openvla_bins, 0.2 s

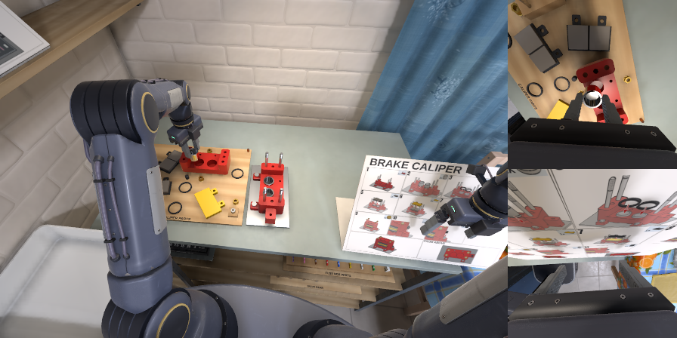R 493 159 568, 1 64 77, 100 6 -6, 100. L -216 -65 786, 1 64 77, 49 -67 55, 36. Base. Head 12 50. Camera 1502, 0 -64 -77

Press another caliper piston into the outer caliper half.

128 128 128 128 128 128 232 131 136 142 127 121 119 3 128 128 128 128 128
